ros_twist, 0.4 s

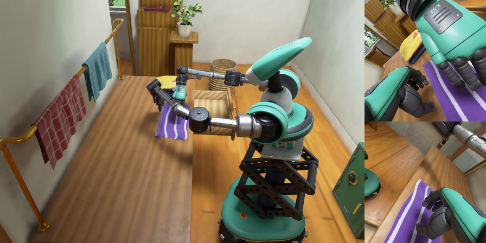R 580 61 886, 0 0 -100, -36 93 0, 42, tips 15 18 124, 21 75 125, 4 75 125, -13 76 122, -28 77 109. L 698 106 885, 0 0 -100, -36 93 0, 41, tips 15 -19 124, 21 -75 125, 4 -75 125, -12 -75 121, -28 -78 109. Base. Camera 4 1223 1737, 36 -72 -59, -89 -46 2

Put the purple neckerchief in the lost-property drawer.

right_twist: {linear: {x: -0.009, y: 0.000, z: -0.030}, angular: {x: 0.00, y: 0.00, z: 0.00}}
right_gripper: {position: 0.042}
right_thumb: {thumb_x: 0.000, thumb_y: 0.000, thumb_z: 0.000}
right_index: {index_x: 0.000, index_y: 0.000, index_z: 0.000}
right_middle: {middle_x: 0.000, middle_y: 0.000, middle_z: 0.000}
right_ring: {ring_x: 0.000, ring_y: 0.000, ring_z: 0.000}
right_little: {little_x: 0.000, little_y: 0.000, little_z: 0.000}
left_twist: {linear: {x: -0.008, y: 0.001, z: -0.031}, angular: {x: 0.00, y: 0.00, z: 0.00}}
left_gripper: {position: 0.041}
left_thumb: {thumb_x: 0.000, thumb_y: 0.000, thumb_z: 0.000}
left_index: {index_x: 0.000, index_y: 0.000, index_z: 0.000}
left_middle: {middle_x: 0.000, middle_y: 0.000, middle_z: 0.000}
left_ring: {ring_x: 0.000, ring_y: 0.000, ring_z: 0.000}
left_little: {little_x: 0.000, little_y: 0.000, little_z: 0.000}
cmd_vel: {linear: {x: 0.000, y: 0.000}, angular: {z: 0.000}}
